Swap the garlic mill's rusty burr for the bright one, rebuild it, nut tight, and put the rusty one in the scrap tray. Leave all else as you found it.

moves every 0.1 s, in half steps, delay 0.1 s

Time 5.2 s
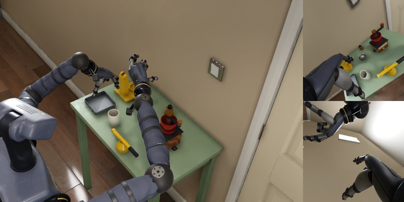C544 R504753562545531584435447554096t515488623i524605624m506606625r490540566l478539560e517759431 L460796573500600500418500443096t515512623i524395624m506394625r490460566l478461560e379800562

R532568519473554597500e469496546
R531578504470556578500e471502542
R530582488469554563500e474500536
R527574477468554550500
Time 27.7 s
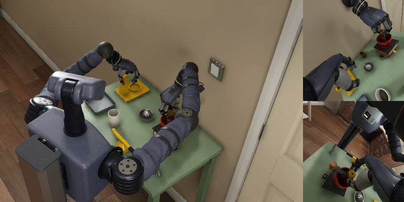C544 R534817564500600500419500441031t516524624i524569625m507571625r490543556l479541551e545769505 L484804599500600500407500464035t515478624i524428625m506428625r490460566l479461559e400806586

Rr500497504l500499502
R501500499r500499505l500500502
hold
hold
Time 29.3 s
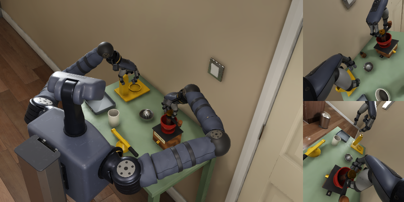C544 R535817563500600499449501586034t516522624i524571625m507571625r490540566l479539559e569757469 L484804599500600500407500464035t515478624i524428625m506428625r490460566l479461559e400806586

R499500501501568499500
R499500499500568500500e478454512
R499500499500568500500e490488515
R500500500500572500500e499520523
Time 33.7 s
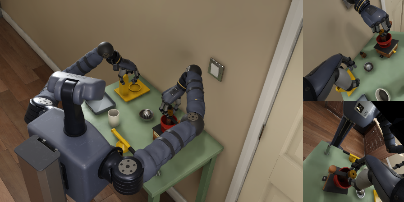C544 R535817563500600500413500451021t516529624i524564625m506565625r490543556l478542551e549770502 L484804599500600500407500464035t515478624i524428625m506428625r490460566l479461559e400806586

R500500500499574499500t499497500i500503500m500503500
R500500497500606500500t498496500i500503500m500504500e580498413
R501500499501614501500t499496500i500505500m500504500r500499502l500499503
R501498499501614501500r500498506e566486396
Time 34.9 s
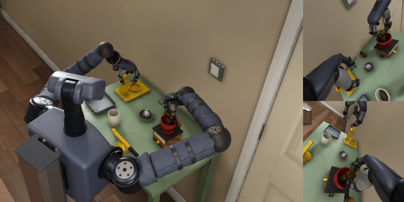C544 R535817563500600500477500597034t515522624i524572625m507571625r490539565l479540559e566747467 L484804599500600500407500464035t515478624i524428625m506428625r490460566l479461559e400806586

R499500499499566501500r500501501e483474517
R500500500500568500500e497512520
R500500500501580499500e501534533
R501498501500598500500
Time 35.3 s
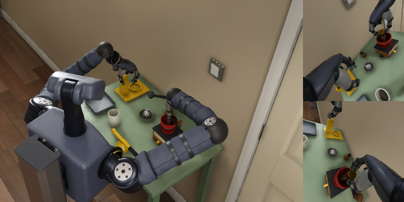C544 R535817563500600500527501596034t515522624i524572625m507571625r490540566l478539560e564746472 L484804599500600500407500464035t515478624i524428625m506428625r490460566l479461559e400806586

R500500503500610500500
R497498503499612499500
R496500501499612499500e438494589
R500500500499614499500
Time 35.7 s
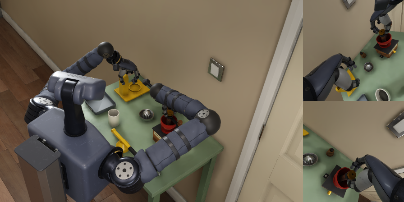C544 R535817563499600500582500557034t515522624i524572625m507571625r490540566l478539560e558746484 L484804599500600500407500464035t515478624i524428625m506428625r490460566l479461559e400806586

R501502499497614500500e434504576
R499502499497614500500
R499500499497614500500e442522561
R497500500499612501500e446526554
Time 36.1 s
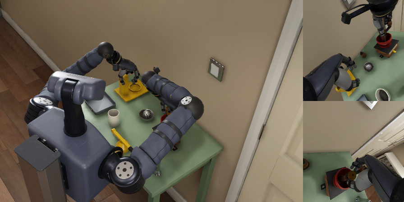C544 R535817563500600500597500477034t515522624i524572625m507571625r490540566l478539560e545747500 L484804599500600500407500464035t515478624i524428625m506428625r490460566l479461559e400806586

R499500499500592500500t500504500i499496500m500495500e455516540
R499500499500562500500
R500498500500534500500
Rt500503500i500496500m500495500e500514506
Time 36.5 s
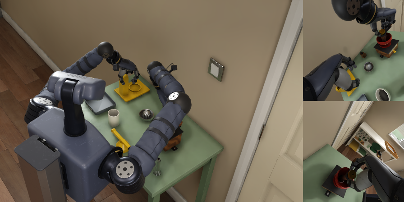C544 R535817563500600500562500422028t515525624i524569625m507568625r490540566l478539560e536751508 L484804599500600500407500464035t515478624i524428625m506428625r490460566l479461559e400806586

Rt500499500
Ri500496500m499500500
Rt500501500i500501500m500499499
Rt501512498i499497499m499494498r500500498l501501498
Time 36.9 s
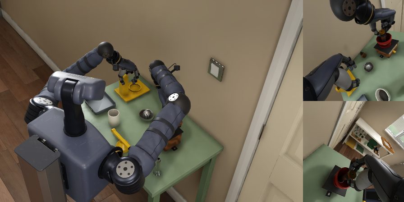C544 R535817563500600500558500418026t515525624i524565625m506566625r490540566l478539560e536753509 L484804599500600500407500464035t515478624i524428625m506428625r490460566l479461559e400806586

Rt502521494i499492497m500490496r500500497
R499500501t501514497i499494499m500492498l501501497
Rt501514496i499494499m500491497r500500497l501500497
Rt501515495i499493498r500500497
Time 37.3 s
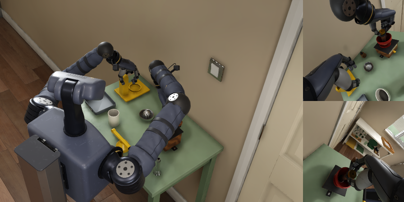C544 R534817564500600500558500418022t516528624i523565625m507565625r490540563l479540557e536753509 L484804599500600500407500464035t515478624i524428625m506428625r490460566l479461559e400806586

Rt501515496r500500497l500500498
Rr500500497l500500498
R500500500500490500500l500500498
R500500500500450500500r500501497l500501498
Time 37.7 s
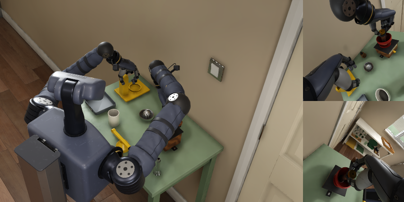C544 R534817564500600500558500419022t516528624i523565625m506565625r490540560l479540554e535753509 L484804599500600500407500464035t515478624i524428625m506428625r490460566l479461559e400806586

R500500500500410500500
R500500500500392500500t501516495m499490496l500501498e539456452
R501500501500388500500t501519494i499491497m499489495r499501498
R501500501500388500500t501522493i499490497m499488495l500501498
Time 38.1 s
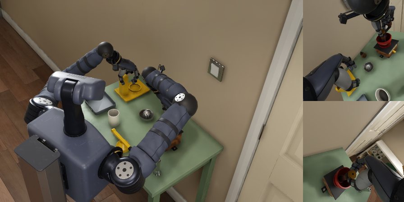C544 R534817564500600500596500471022t516528624i523565625m506564625r491541557l479541552e541747503 L484804599500600500407500464035t515478624i524428625m506428625r490460566l479461559e400806586

R501500501500388500500t501523492m500488495r499501499e557478429
R501500501501388501500r500502499
R500500500500388503500e560498418
R501500501499388501500
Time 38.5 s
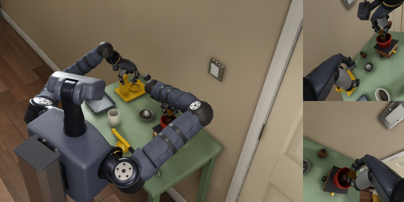C544 R534817563500600500585500552021t515528624i523564624m506564625r490542556l478542551e553743488 L484804599500600500407500464035t515478624i524428625m506428625r490460566l479461559e400806586

R500500503500392500500e552518421
R500500503501404501500e537518437
R500500503501416501500e524510453
R500500503501424501500
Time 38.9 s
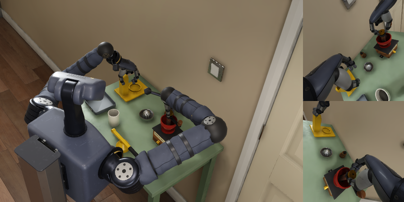C544 R534817563500600499519501598021t515528624i523564624m506564625r490543556l478542551e565746470 L484804599500600500407500464035t515478624i524428625m506428625r490460566l479461559e400806586

R500500503501428501500
R500500503501430501500
R500500503500432500500e513542499
R499500501500428500500
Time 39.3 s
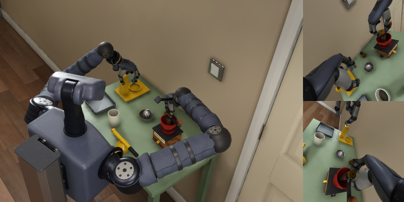C544 R535817563501600500468500595021t516528624i523564625m506563625r490543556l478542551e568753467 L484804599500600500407500464035t515478624i524428625m506428625r490460566l479461559e400806586

R497500503499424501500
R499500501499420501500e498556535
R499500501499408501500
R499500501499394501500e470540576
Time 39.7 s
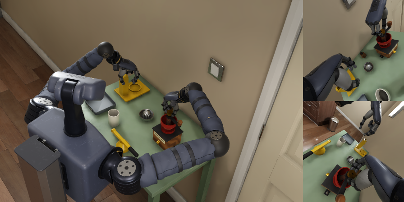C544 R535817564501600500420501560021t517528624i524565625m506563625r490543556l478542551e568765474 L484804599500600500407500464035t515478624i524428625m506428625r490460566l479461559e400806586

R499500501499388501500
R499500501499386501500t498522492
R499500501497386500500e422506604
R497500500497392500500t498517495i499492498m500492497
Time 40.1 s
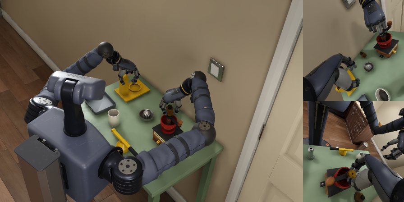C544 R535817564500600501402500481020t517529624i524565625m506563625r490543556l478542551e556769494 L484804599500600500407500464035t515478624i524428625m506428625r490460566l479461559e400806586

R497498500497418500500t500505499i500497499m500497499
R497498500497454500500t500499500i500501500m500501500
R499500499497520500500t500498500i500502500m500502500e512496489
R499500499497578497500t500497500i500503500m500503500
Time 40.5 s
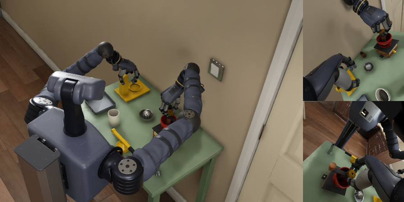C544 R534817564500600501415500447023t518527624i524567625m506564625r490543556l478542551e547769503 L484804599500600500407500464035t515478624i524428625m506428625r490460566l479461559e400806586

R502500496499606499500t500496500i500504500m500504500e580500407
R502500496499614501500e576494397
R500498497500614503500m500504500r500499501l500500501
R496498498500612503500t499499500r500498504l500499504e549476406
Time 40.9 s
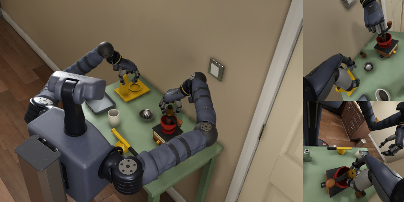C544 R535817564501600500402501522031t517523624i524571625m506568625r490543556l478542551e561768487 L484804599500600500407500464035t515478624i524428625m506428625r490460566l479461559e400806586

R496498498501604501500m500503500l501497504
R497500497501596501500t498499500r500498507l500499504e517440437
R497498497501586501500r500499505
R497498500501576501500r500500504l500500502
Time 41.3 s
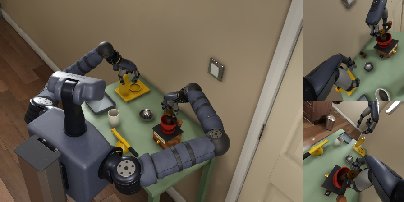C544 R535817564501600500443501582034t516522624i524571625m506571625r490540562l478540555e569760470 L484804599500600500407500464035t515478624i524428625m506428625r490460566l479461559e400806586

R497500500500570500500r500500502e480426494
R499500501500566500500r500500502l500500502
R500500500500566500500r500500502l500500502
R499500499499566501500e484478515
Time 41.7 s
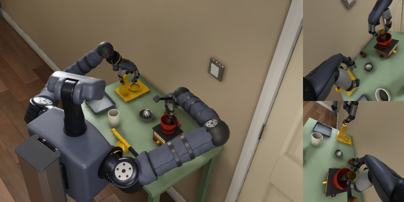C544 R534817564500600500490500600034t515522624i524571625m506571625r490540565l478540557e565745468 L484804599500600500407500464035t515478624i524428625m506428625r490460566l479461559e400806586

R499500499500568500500e498514518
R501502501500582500500l501500501e501534533
R501500501500598500500
R499500501500610500500
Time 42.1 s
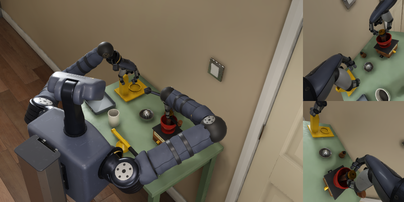C544 R535817563499600500545501589034t515522624i524571625m506572625r490540566l478540559e563745473 L484804599500600500407500464035t515478624i524428625m506428625r490460566l479461559e400806586

R497498503500614497500l500499501
R499498501499614499500e437494587
R500500500497612500500t500501500m500499500
R501500499497612500500t500504500i500496500m500496500
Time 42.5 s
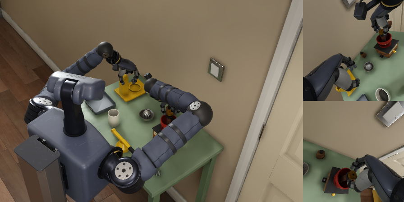C544 R535816564500600501596500527034t515522624i524571625m506571625r490540566l479539560e553744489 L484804599500600500407500464035t515478624i524428625m506428625r490460566l479461559e400806586

R499502499497614500500e442524569
R496502498499614501500m500496500
R497500500500612500500t500498500i500496500m500496500e449532554
R499500499497590500500m500496500
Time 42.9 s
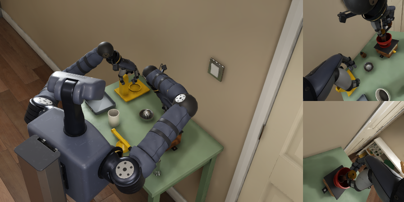C544 R534816564500600500585500447027t515525624i524567625m506567625r490540566l478539560e541749503 L484804599500600500407500464035t515478624i524428625m506428625r490460566l479461559e400806586

R499500499497558500500i500496500m501500500
R497500500500500500500t500502500i499500500m500499499e493490501
R497500500501438501500t501510499i499498499m500495498r500500499l500501498e512458478
R499500499501402501500t501518496i499493498m499491497r500500497l501500497
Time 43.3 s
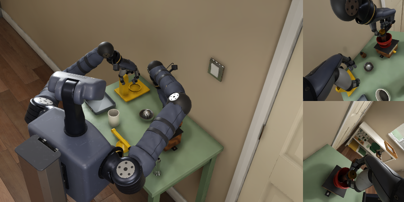C544 R535817564500600500576500435026t515525624i524566625m506567625r490540566l478539560e537749507 L484804599500600500407500464035t515478624i524428625m506428625r490460566l479461559e400806586

R499500499500394500500t502524492i499488496m499487495l501501497
R500498500500394500500t501521493r500500497l501501497
R501498501500396500500t501521493i498488497m500488496r500500497
R500498500500396500500l500500498
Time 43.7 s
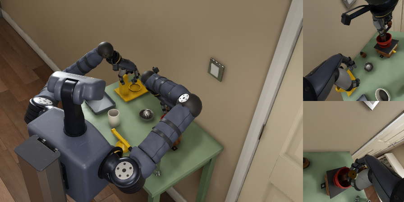C544 R534817564500600499600500508020t516529624i524563624m505565625r490540562l479540556e547743495 L484804599500600500407500464035t515478624i524428625m506428625r490460566l479461559e400806586

R500498500501394501500t501522493r500500497l500500498e559494425
R500500500501394501500l500500498
R500500500500396500500e556512419
R500500500500400500500r500501497l500501498
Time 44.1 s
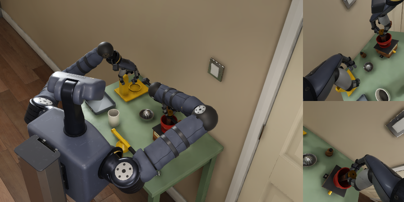C544 R534817564500600500572500570020t516529624i524563625m506564625r490540560l479540554e557743483 L484804599500600500407500464035t515478624i524428625m506428625r490460566l479461559e400806586

R500500500501404501500e540520435
R501500501501412501500
R501500501501422501500
R501500501500428500500t501523492r499501499l500501499
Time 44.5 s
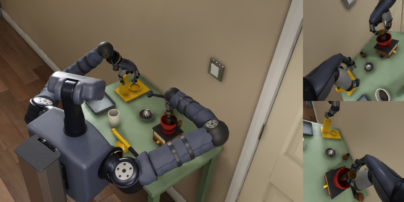C544 R534817563500600500505500600020t516528624i524563625m506564625r490541557l478541552e566749468 L484804599500600500407500464035t515478624i524428625m506428625r490460566l479461559e400806586

R501500501500428500500
R500500503499428501500e518572499
R500498503500428503500e515594510
R500498503500420503500e503602530
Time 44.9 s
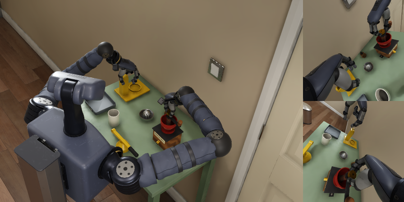C544 R534816563501600500460501591020t517528624i524563625m506564625r490542556l478542551e569757467 L484804599500600500407500464035t515478624i524428625m506428625r490460566l479461559e400806586

R500498503500410500500
R500496503499400501500
R500496503499396501500t499523492r500501499
R499496501499406501500
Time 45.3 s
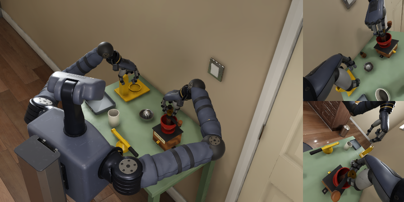C544 R535816563500600500407500537020t517528624i524563625m506564625r490542556l478542551e565774480 L484804599500600500407500464035t515478624i524428625m506428625r490460566l479461559e400806586

R499494501499432501500
R499494501499460501500
hold
hold
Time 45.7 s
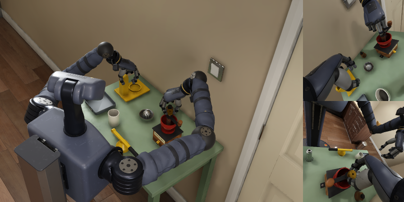C544 R535815563500600501400500504020t517529624i524563625m506564625r490543556l478542551e561775488 L484804599500600500407500464035t515478624i524428625m506428625r490460566l479461559e400806586

R499498501497498500500
hold
hold
R499478501500502500500
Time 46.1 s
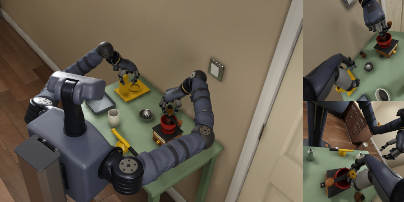C544 R535815563500600500400500503020t516529624i524563625m506564625r490543556l478542551e560775489 L484804599500600500407500464035t515478624i524428625m506428625r490460566l479461559e400806586

R501460501500506500500 L501500499500502500500
R510458496499518499500 L514500489500508500500
R523472489499528499500e521480467 L529500475500514500500
R544504483500534500500 L549498459501524501500
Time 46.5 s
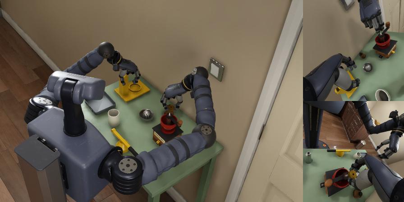C544 R536809563501600500401501512020t515529624i524563625m506565625r490543556l478542551e561772488 L486804598500600500405500468035t515478624i524428625m506428625r490460566l479461559e401806586

R561538478499538501500 L565498447503532503500
R569566473499536501500 L575500440503538503500
R570576475500534500500 L579500436503540503500
R570580475500534500500e521532447 L578498434503540503500
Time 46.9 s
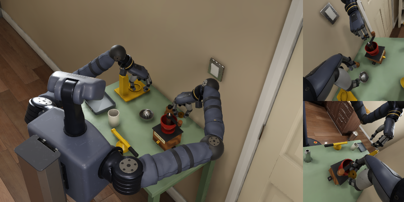C544 R549818559500600499407500538020t515529624i524563625m506565625r490543556l478542551e567775477 L500804586498600501400498492035t515478624i524428625m506428625r490460566l479461559e413805586

R569578476500534500500 L577498435501540501500
R567580475501534499500 L577500435501540501500
R563584476501534499500 L579498436501538501500
R553590480500534500500 L578498434503540503500e574468476
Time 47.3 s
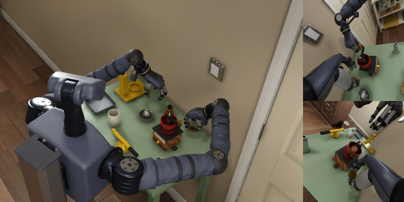C544 R566838553500600499422500563020t515529624i524563625m506565625r490543556l478542551e571785464 L519803571496600504403495525035t515478624i524428625m506428625r490460566l479461559e435801582

R543594484500534500500 L578498434501540504500e570454478
R529592489501532499500 L578500437500540503500
R516582493501528499500 L577502438500540503500
R506564497501518499500e496522493 L569508440500538503500e573466455
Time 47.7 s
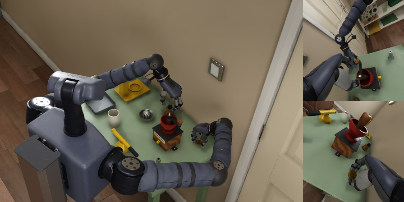C544 R572857551500600500439500579020t515529624i524563625m506565625r490543556l478542551e571793459 L536804557494600506416492553035t515478624i524428625m506428625r490460566l479461559e452792574

R501546499t501517495i499492497m500490496 L561514448500536503500e558458462
R497524500t500506499i499497499m500497499 L540520467500530503500e536464474
R496510501t500499500i500501500m500501500 L520520484501520501500e516476488
R499502501t500498500i500503500m500502500 L506514494500510500500e503490497
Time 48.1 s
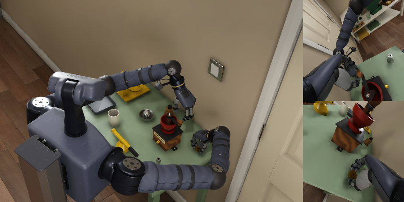C544 R573864550500600500442500581021t514528624i524563625m506565626r490543556l478542551e570795459 L546807549493599508429489569035t515478624i524428625m506428625r490460566l479461559e461785569

Rt500497500i500504500m500504500
Rt500497500i500505500m500504500
R500498500t501492500i500509500m500508500r500498504l501498503
R500486500t501494500r500499504l500499503
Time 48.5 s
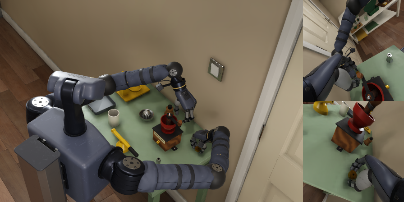C544 R573864551500600500441500581029t514524624i524568625m506569625r490543556l478542551e570795459 L546808549493599508431490571035t515478624i524428625m506428625r490460566l479461559e461784568

R500472500r500498507l501498505
R499458501l500499503
R499452501r500500504
R500458500r500500502l500500502
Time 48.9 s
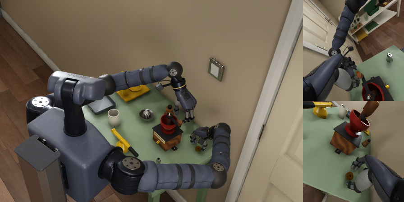C544 R572856551500600500441500581041t515519624i524575625m506575626r490540563l478540556e571792458 L546808549493599508431490571035t515478624i524428625m506428625r490460566l479461559e461784568

R500470500r500500502
R500484500r500500502
Rr500500502l500500502
hold
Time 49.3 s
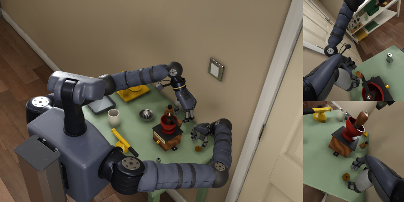C544 R573852551500600500441500581041t515519624i524575625m506575626r490541565l478540558e572790458 L546808549493599508431490571035t515478624i524428625m506428625r490460566l479461559e461784568

hold
R500490500t500491500i500509500m500508499l501499501 L500514503501500501500e496498504
R500482500t500483500i500517500m500517499 L501528504t500496500i500504500m500504500e493498507
R500484500t500476500i500524500m500524500 L501536504501500501500t500495500e490494510
Rt500479500i500518501m500521501 L499536501501500501500i500505500m500505500e490496510
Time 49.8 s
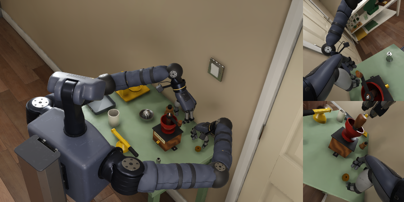C544 R573850551500600500441500581055t515512624i524582625m506582625r490540566l479539560e572789457 L546811550493599509431489571034t515477624i524429625m506429625r490460566l479461559e461784569

Rm500512500 L499534501t500496500i500505500m500505500e493502507
Ri500504500 L500528500t500497500i500505500m500505500e496504504
Lt500497500i500505500m500505500
L500504500t500497500i500505500m500505500
